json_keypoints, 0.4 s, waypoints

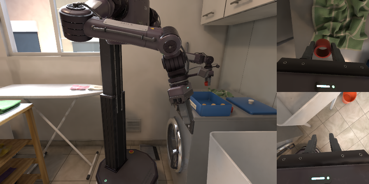R 499 -330 162, 34 -7 -94, -8 -100 5, 34. L 487 594 83, 9 5 -99, 50 -87 0, 44. Base. Camera 575 -824 407, -47 83 -30, 87 49 0
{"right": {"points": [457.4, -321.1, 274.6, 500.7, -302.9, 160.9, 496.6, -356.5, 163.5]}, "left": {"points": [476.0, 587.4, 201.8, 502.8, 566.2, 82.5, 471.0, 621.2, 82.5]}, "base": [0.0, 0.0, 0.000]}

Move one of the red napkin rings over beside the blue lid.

{"right": {"points": [457.0, -321.9, 274.2, 500.2, -303.6, 160.6, 496.2, -357.2, 163.1]}, "left": {"points": [502.7, 538.3, 243.6, 527.3, 520.1, 124.3, 499.4, 568.3, 124.2]}}
